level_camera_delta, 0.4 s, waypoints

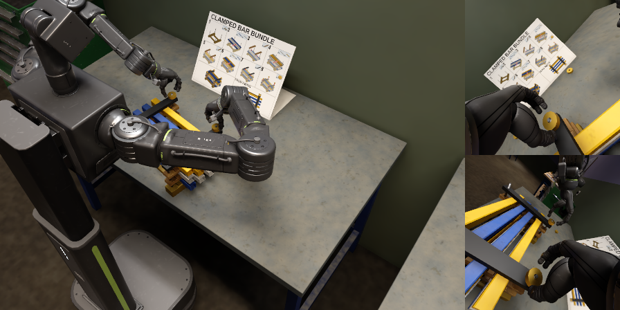R -81 1014 1034, 0 100 0, -60 0 80, 39, tips 13 13 104, 20 65 105, 6 65 105, -8 34 55, -18 32 50. L -249 1014 1205, 0 100 0, -72 0 -69, 38, tips 12 -14 104, 20 -65 105, 5 -64 105, -9 -34 56, -18 -33 50. Base. Camera 1190, -2 75 66, 100 2 0

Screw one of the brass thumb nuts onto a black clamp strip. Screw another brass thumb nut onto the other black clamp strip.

R501513498500500500492t500504500i500496500m500496500r500500500l500500499 L500513499500500498489t501494500i500505500m500504500r500500500l500500499 B500500500
